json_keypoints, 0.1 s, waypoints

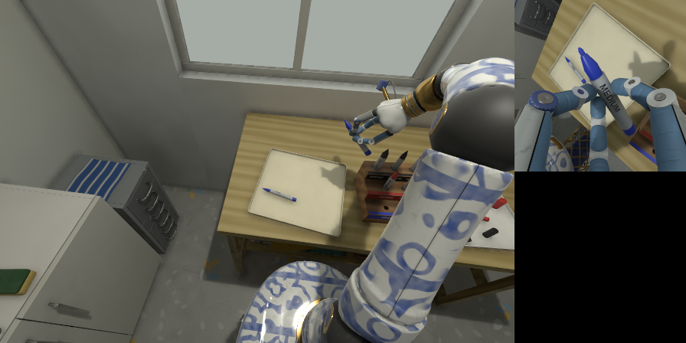R 563 -65 268, 17 53 -83, 1 -84 -54, 14, tips 0 -13 145, 20 10 148, -9 2 147. Base. Camera 15 161 750, 61 8 -79, 13 -99 0
{"arm": {"points": [542.0, -129.1, 367.7, 562.5, -51.1, 277.2, 562.7, -79.5, 259.1], "thumb": [0.0, -13.0, 145.5], "index": [19.9, 10.5, 147.7], "middle": [-8.9, 2.1, 146.6]}, "base": [0.0, 0.0, 0.000]}

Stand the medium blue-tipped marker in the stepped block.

{"arm": {"points": [497.5, -206.1, 352.6, 535.5, -121.8, 275.6, 534.9, -136.4, 261.9], "thumb": [0.0, -10.6, 144.7], "index": [10.9, 6.6, 144.5], "middle": [-2.0, 1.3, 143.5]}, "base": [-0.1, 0.6, 0.000]}
